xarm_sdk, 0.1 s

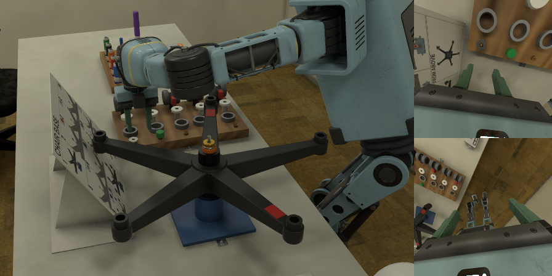R 402 -159 454, 0 0 -100, 0 -100 0, 110. L 500 392 77, -1 0 -100, -66 -75 1, 44. Base. Camera -319 1386 803, 44 -73 -52, -86 -51 0
right.set_servo_cartesian([401.9, -158.8, 454.4, 180.0, -0.1, 0.0])
right.set_gripper_position(850)
left.set_servo_cartesian([500.2, 391.9, 77.4, 179.5, 0.6, -41.5])
left.set_gripper_position(337)
base.move(0.0, 0.0, 0.0)

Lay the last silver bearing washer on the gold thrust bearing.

right.set_servo_cartesian([401.8, -158.8, 454.5, 180.0, -0.1, 0.0])
left.set_servo_cartesian([529.2, 379.7, 61.7, 179.7, 0.3, -41.6])
base.move(0.0, -0.3, 0.0)
